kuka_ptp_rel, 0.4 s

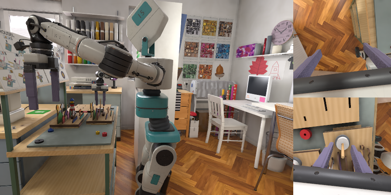R joints 83 67 -86 99 -93 88 -49, 452 -378 107, 0 0 -100, -99 16 0, 53. L joints 106 65 -84 87 96 -111 24, 456 420 288, 0 0 -100, 0 -100 0, 128. Torso joints 389. Base. Camera 121 1007 416, -5 -98 -17, -100 4 4

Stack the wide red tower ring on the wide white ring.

R: PTP_REL {A1 7.31, A2 -4.48, A3 4.42, A4 -8.12, A5 3.52, A6 10.85, A7 -6.42}
L: PTP_REL {A1 -0.03, A2 -0.08, A3 -0.02, A4 -0.11, A5 -0.02, A6 0.02, A7 -0.03}
